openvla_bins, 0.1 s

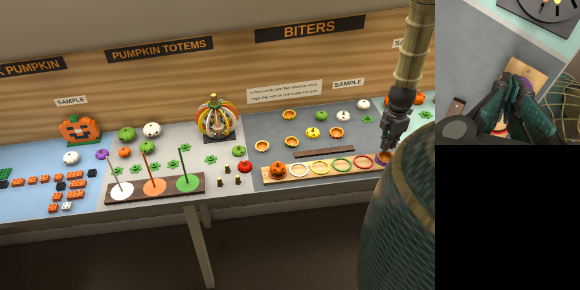R 646 -1 1363, 12 73 67, 27 63 -73, 1. Base. Camera 1054, -12 -73 -67

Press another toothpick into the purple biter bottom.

128 130 130 128 128 128 1 128 128 128
